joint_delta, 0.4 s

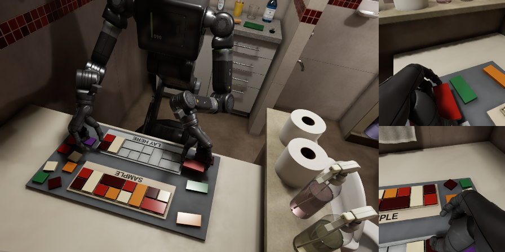R joints 33 17 -25 103 -163 79 -111, 566 -109 869, 18 53 -83, 89 -45 -9, 26, tips 15 18 124, 15 75 125, 6 43 74, -10 40 66, -22 39 59. L joints 27 15 -25 108 -24 -105 110, 529 258 859, 57 -4 -82, -7 -100 0, 50, tips 15 -2 124, 15 -88 126, 6 -44 67, -10 -41 59, -22 -41 53. Torso joints 276. Base. Camera 985 270 1515, -69 -8 -72, -23 97 11

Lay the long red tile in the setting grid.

R723618149433482544984500t500500500i500499500m500500500r500500500l501500501 L530449459476459460517485t500493501i500507501m500500500r500500500l501500501 B500500500
